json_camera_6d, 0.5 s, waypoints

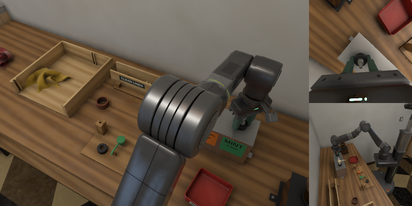R 287 69 795, 2 65 76, -95 26 -20, 37. Camera 805, -1 -65 -76
{"arm": {"position": [0.287, 0.069, 0.795], "rotation": [0.326, 0.713, -0.620, -0.945, 0.257, -0.202], "gripper": 0.037}}

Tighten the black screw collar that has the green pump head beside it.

{"arm": {"position": [0.287, 0.069, 0.795], "rotation": [0.001, 0.758, -0.652, -1.000, 0.010, 0.010], "gripper": 0.048}}
